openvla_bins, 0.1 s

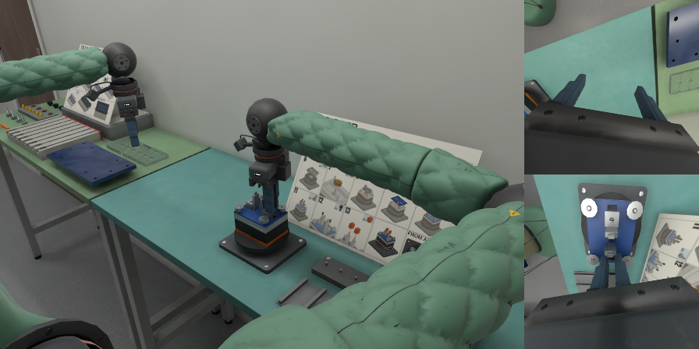R 22 70 964, 5 89 45, 46 -43 78, 12. L -356 -109 1169, 5 89 46, -29 -43 86, 88. Camera 1487, -5 -89 -46

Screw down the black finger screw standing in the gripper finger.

128 128 128 127 112 119 0 128 128 128 128 128 128 204
